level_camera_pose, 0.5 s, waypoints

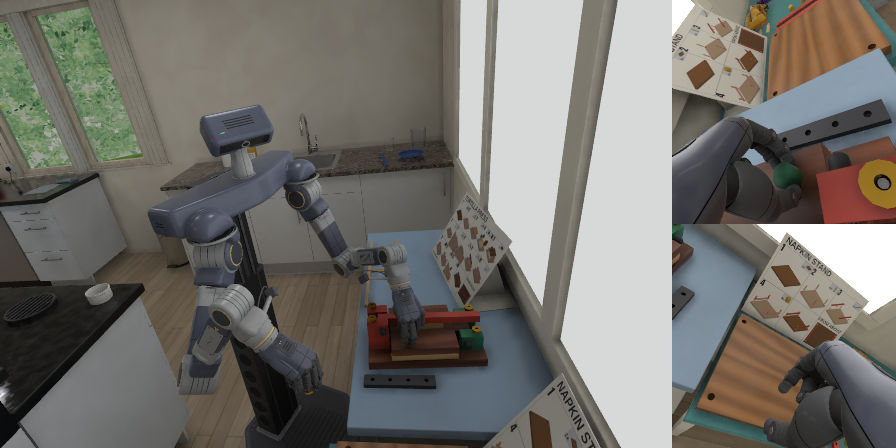R -152 644 571, 0 100 0, 95 0 -32, 18, tips 15 24 125, 16 69 125, 7 44 74, -10 40 66, -22 39 59. L 100 794 850, 0 100 1, -21 -1 98, 22, tips 16 -33 124, 24 -69 126, 6 -71 126, -10 -40 65, -21 -39 59. Base. Camera 887, -6 43 90, 99 13 0
R462661393500600500595500468018t500500500i500500500m500500500r500500500l500500500 L525699462500600501479499598022t500500500i500500500m500500500r500500500l500500500 B500500500

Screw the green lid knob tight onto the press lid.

Rt500499500 L525699462500600500579500562009t500494499i500504499m500504499r500500496l501499496
